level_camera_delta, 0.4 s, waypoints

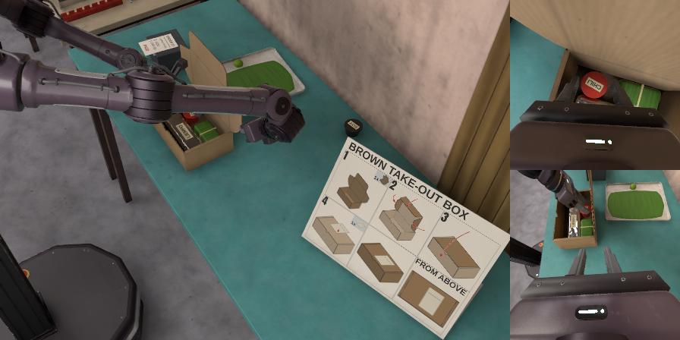R -13 1059 1038, -40 66 63, 85 0 53, 34. L -196 1198 1254, 39 84 38, 70 0 -72, 61. Base. Camera 1254, 0 77 64, 100 0 0

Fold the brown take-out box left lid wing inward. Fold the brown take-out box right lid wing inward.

R500500500500500500500 L476423501500511498500 B500500500
